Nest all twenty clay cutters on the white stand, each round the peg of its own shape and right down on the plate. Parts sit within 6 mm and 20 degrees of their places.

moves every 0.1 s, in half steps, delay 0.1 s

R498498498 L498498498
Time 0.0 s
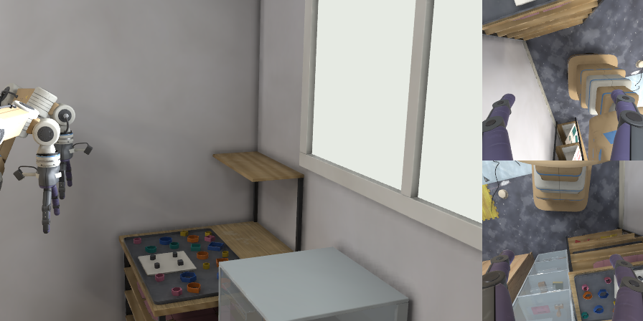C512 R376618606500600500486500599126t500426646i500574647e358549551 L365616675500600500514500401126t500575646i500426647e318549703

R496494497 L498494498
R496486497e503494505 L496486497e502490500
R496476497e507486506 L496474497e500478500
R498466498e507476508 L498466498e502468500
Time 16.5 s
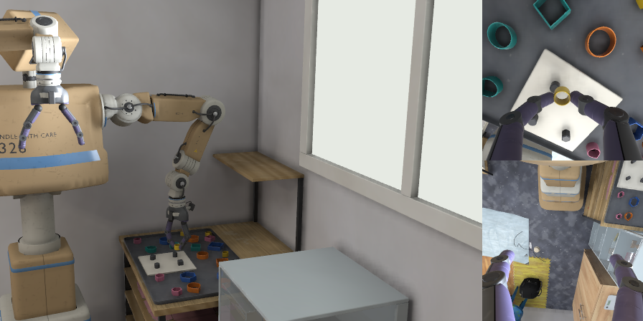C512 R379565607500600500590500544126t500426646i500574647e324500608 L446679720500600500583500444018t500517646i500482646e473559727

hold
L498498502
hold
L498498502
L498502500
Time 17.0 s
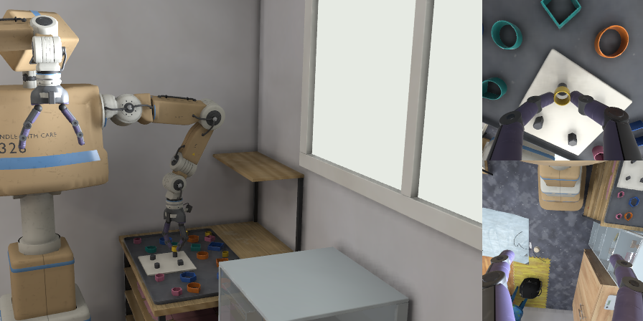C512 R379565607500600500590500544126t500426646i500574647e324500608 L444681721500600500583500444018t500517646i500482646e473561727

L498506500500500498500
L498506500
L498506502
L498508502
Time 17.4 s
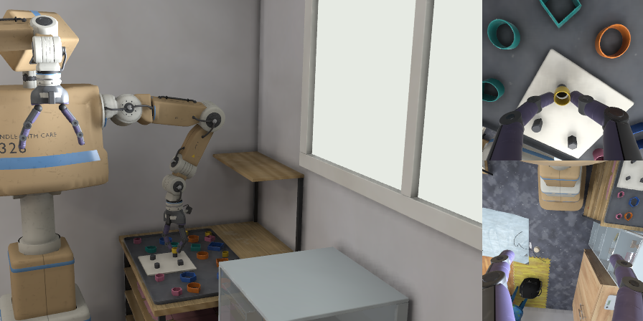C512 R379565607500600500590500544126t500426646i500574647e324500608 L444682721500600500583500444018t500517646i500482646e473563726

L496508501
L498508502
L498508502
L498508500
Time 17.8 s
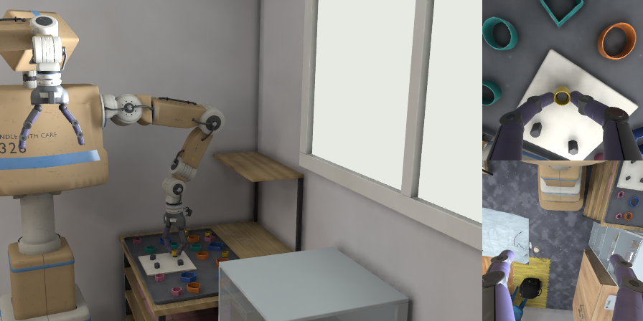C512 R379565607500600500590500544126t500426646i500574647e324500608 L444685721500600500583500444018t500517646i500482646e473565726

L498506500
L498502502
hold
hold
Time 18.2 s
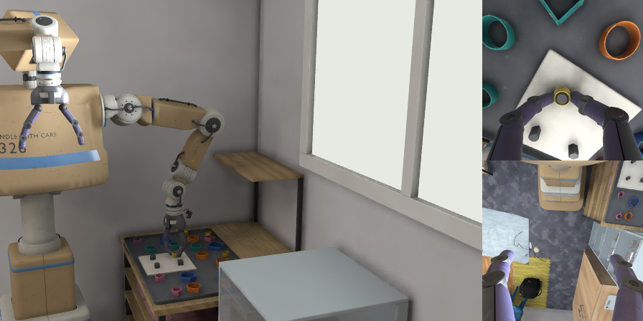C512 R379565607500600500590500544126t500426646i500574647e324500608 L444686721500600500583500444018t500517646i500482646e473567725

hold
Lt500495498i500507498
L498498500t500501500i500501500
Lt500502500i500498500
Lt500504500i500496500
L498496500t500508500i500492500
L498492502t500508500i500492500
L498478502t500505500i500496500
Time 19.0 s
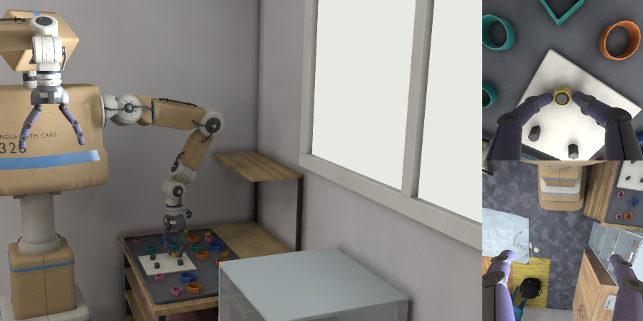C512 R379565607500600500590500544126t500426646i500574647e324500608 L444686721500600500583500444027t500522646i500478646e473567725

L497466504
L497462514
L497464532500498500500
L499472563500494500500
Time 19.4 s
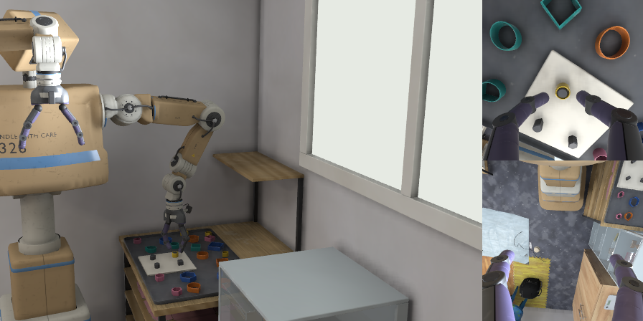C512 R379565607500600500590500544126t500426646i500574647e324500608 L444680722501600500583500444037t500527646i500474646e473561727

L501478590500492500500
L503484601498492500500
L501490600498492500500
L499494600500492500500
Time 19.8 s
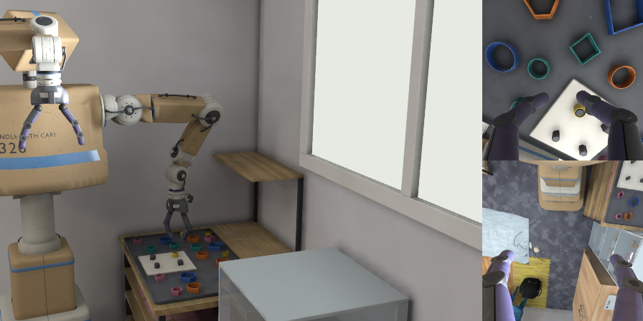C512 R379565607500600500590500544126t500426646i500574647e324500608 L445676740500600500586500448036t500527646i500474646e472559729

L501498600500492500500
L501504600500492500500e476550526
L501510600500492498500e469554530
L500512598500492498500e460558535
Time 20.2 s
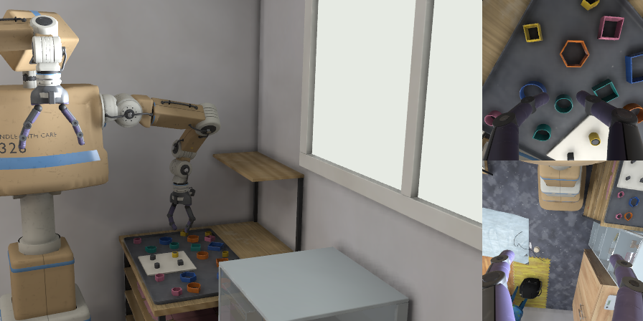C512 R379565607500600500590500544126t500426646i500574647e324500608 L445676761499600500589501454036t500527646i500474646e469568732

L499518584500494498500
L499522563502494498500
L498522536
L499512516
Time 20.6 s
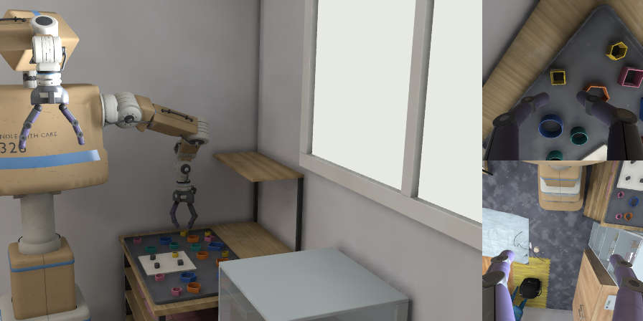C512 R379565607500600500590500544126t500426646i500574647e324500608 L445681779499600499591500458036t500527646i500474646e460579739

L499504504
hold
hold
hold
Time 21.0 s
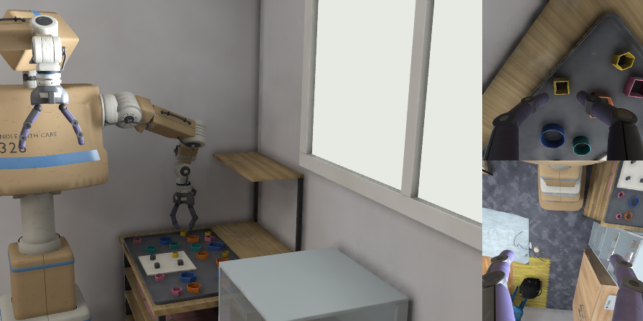C512 R379565607500600500590500544126t500426646i500574647e324500608 L446683781500600500591500459036t500527646i500474646e458581740

L500500500500498500500
L502504498
L500508498
L498508500
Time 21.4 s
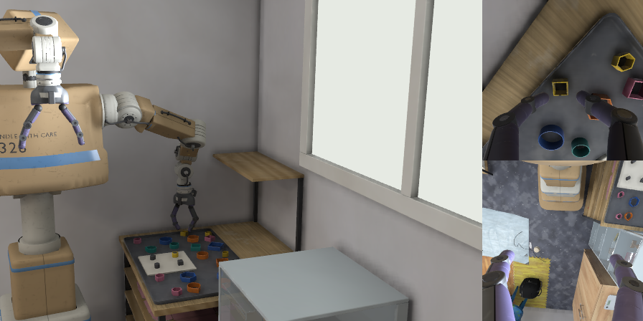C512 R379565607500600500590500544126t500426646i500574647e324500608 L446684781500600500592500460036t500527646i500474646e458581740

L498508500
L498508500
L498510500
L498510500
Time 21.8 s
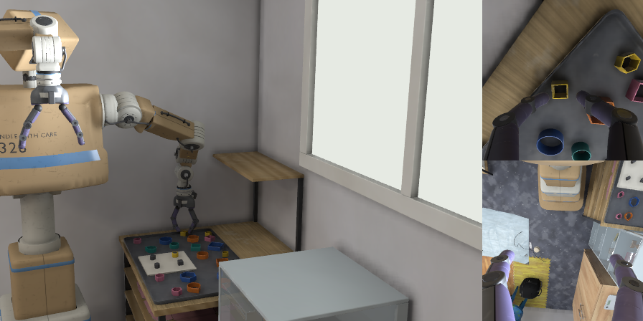C512 R379565607500600500590500544126t500426646i500574647e324500608 L446686781500600500591500460036t500527646i500474646e457582740

L498508500
hold
L498498500500500498500
hold
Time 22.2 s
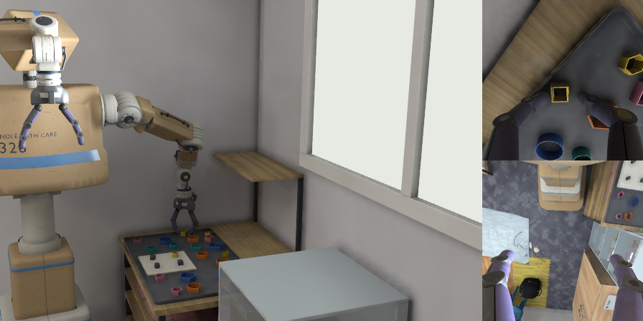C512 R379565607500600500590500544126t500426646i500574647e324500608 L446688781500600500592500460036t500527646i500474646e456584740

hold
L498498500t500495500i500505500
hold
Lt500495500
Lt500495500i500505500
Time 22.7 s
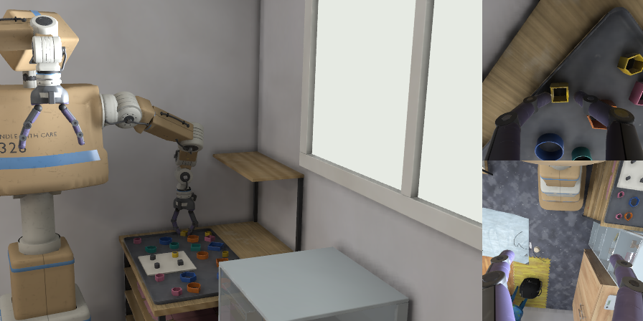C512 R379565607500600500590500544126t500426646i500574647e324500608 L446688781500600500592500460028t500523646i500478646e456584740

Lt500495500i500505500
Lt500495500i500505500
Lt500498500i500502500
Lt500497499i500505498
Lt500494497i500510496
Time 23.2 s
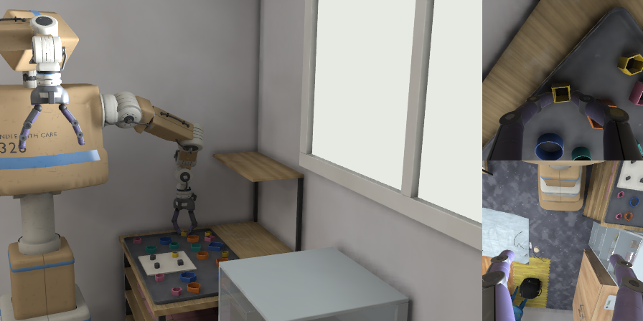C512 R379565607500600500590500544126t500426646i500574647e324500608 L446688781500600500592500460021t500518646i500481647e456584740

L498494500t500491496i500513495
L498478500
L499462496i500513496
L499454485500496500500
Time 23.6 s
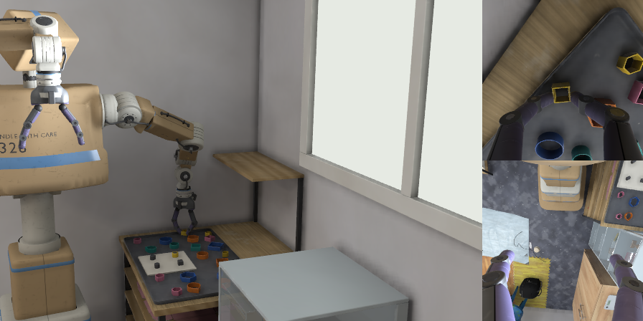C512 R379565607500600500590500544126t500426646i500574647e324500608 L446686781500600500592500460019t500517645i500482646e457583740

L500456469500490502500
L502468441500482502500
L503478417500476500500
L504484403498474500500
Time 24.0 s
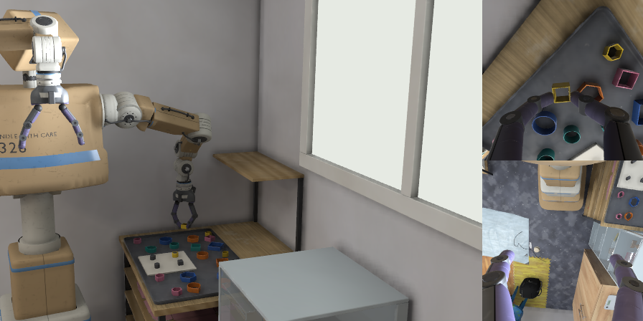C512 R379565607500600500590500544126t500426646i500574647e324500608 L447678774500600501594500467018t500517645i500482646e465574736

L503486400498474502500
L502490402498472502500
L502492404498472502500
L504494403500472500500
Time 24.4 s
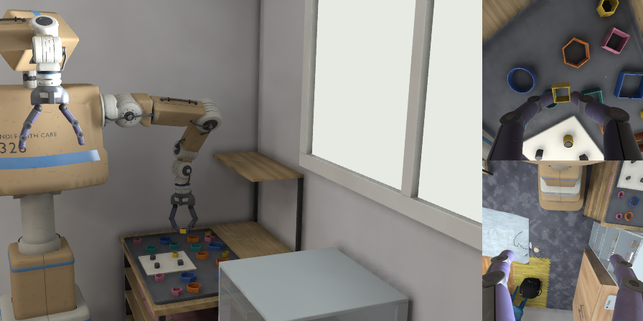C512 R379565607500600500590500544126t500426646i500574647e324500608 L448676753500600500599500486018t500517645i500482646e471562730

L504496403500472500500
L504500405500474502500
L503504407500474502500
L504506405500472500500
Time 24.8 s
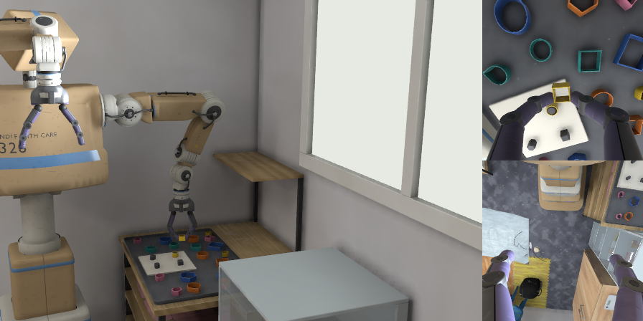C512 R379565607500600500590500544126t500426646i500574647e324500608 L449676731500600500600500507018t500517645i500482646e473554727

L503508407500472500500
L502510413500476500500
L503510419500478500500
L500512441500484500500
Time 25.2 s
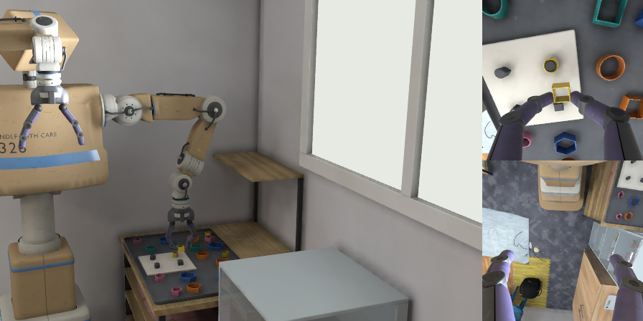C512 R379565607500600500590500544126t500426646i500574647e324500608 L451678711500600500596500527018t500517645i500482646e474557725

L499512467500490500500
L499506487
L499500496500498500500
hold
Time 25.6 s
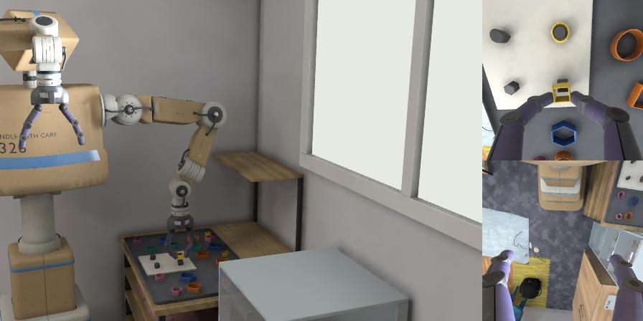C512 R379565607500600500590500544126t500426646i500574647e324500608 L451681702500600500594500535018t500517645i500482646e474562724

hold
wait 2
L497498504
hold
hold
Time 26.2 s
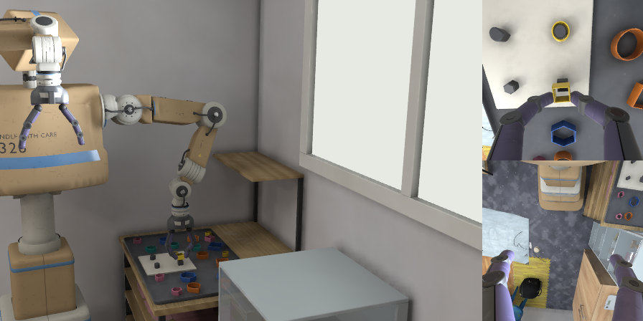C512 R379565607500600500590500544126t500426646i500574647e324500608 L451681702500600500593500535018t500517645i500482646e474563724

hold
L498498502500504500500
L498502502502510500500
L498506502502510500500
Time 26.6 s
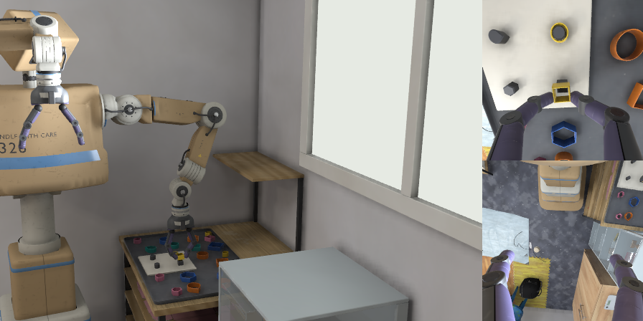C512 R379565607500600500590500544126t500426646i500574647e324500608 L451681702500600500594500533018t500517645i500482646e474563724

L498508502
L498508502500502500500
L498506502
L498506502
